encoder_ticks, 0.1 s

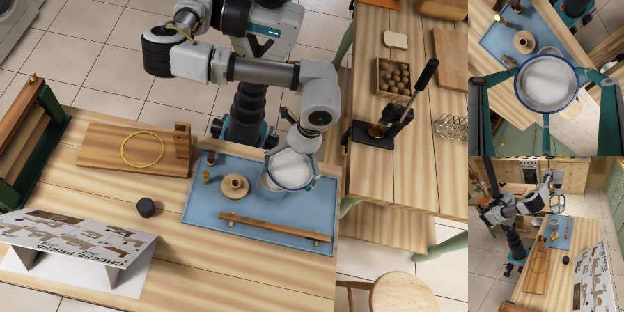R joints 117 1 -85 96 112 -93 -15, 467 188 241, 0 1 -100, -36 93 1, 129, tips 0 -69 199, 61 36 200, -62 37 200. Torso joints 288. Base. Camera 934 81 1079, -48 -6 -88, -26 96 8
3377,2060,1083,3136,3319,994,1878,129,0,-69,199,61,36,200,-62,37,200,288,0,0,2048

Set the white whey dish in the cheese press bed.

3398,2159,1110,3213,3360,961,1861,114,0,-45,200,31,18,200,-31,16,200,288,0,0,2048
